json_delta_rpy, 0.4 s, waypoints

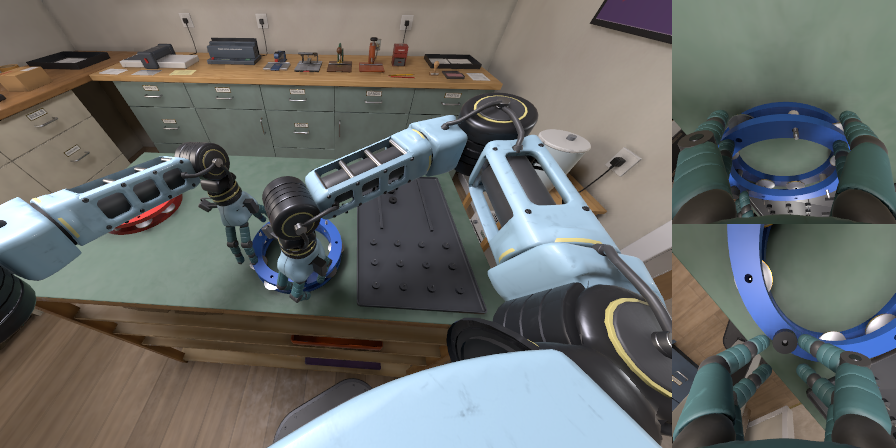R 344 -77 57, 1 0 -100, 46 -89 1, 28, tips 18 -22 131, 19 22 131, -19 22 131, -19 -22 131. L 517 -13 48, -13 -17 -98, 79 -61 0, 112, tips 19 66 131, 19 -66 131, -19 -66 131, -19 65 131. Base. Head -26 49. Camera 119 -35 497, 59 -29 -76, -44 -90 0

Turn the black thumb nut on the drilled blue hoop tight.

{"right": {"position": {"x": 18.5, "y": -9.8, "z": -0.5}, "rotation": {"roll": 0.0, "pitch": 0.1, "yaw": 65.5}, "thumb": {"thumb_x": 0.0, "thumb_y": -0.1, "thumb_z": 0.0}, "index": {"index_x": 0.0, "index_y": 0.1, "index_z": -0.1}, "middle": {"middle_x": 0.0, "middle_y": -0.4, "middle_z": 0.0}, "ring": {"ring_x": 0.0, "ring_y": 0.4, "ring_z": 0.1}}, "left": {"position": {"x": 0.7, "y": 0.1, "z": -11.2}, "rotation": {"roll": 0.8, "pitch": -0.4, "yaw": 0.1}, "middle": {"middle_x": 0.0, "middle_y": 24.4, "middle_z": 5.7}, "ring": {"ring_x": 0.0, "ring_y": -18.2, "ring_z": 5.2}}}
